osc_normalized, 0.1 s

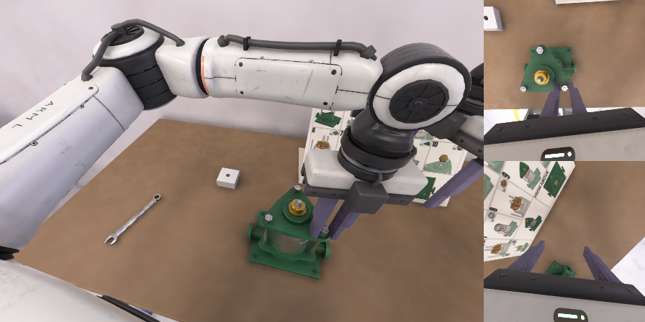R 522 -200 180, 0 1 -100, -84 -55 0, 100. L 361 -49 154, 0 0 -100, 24 -97 0, 23. Base. Head 21 43. Camera 147 30 480, 69 26 -68, 36 -93 0

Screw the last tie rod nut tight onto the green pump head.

[0.000, 0.000, 0.000, 0.000, 0.000, 0.000, -0.56, 0.001, -0.005, 0.088, -0.002, -0.004, -0.001, 0.02, 0.000, 0.000, 0.000, 0.000, 0.000]
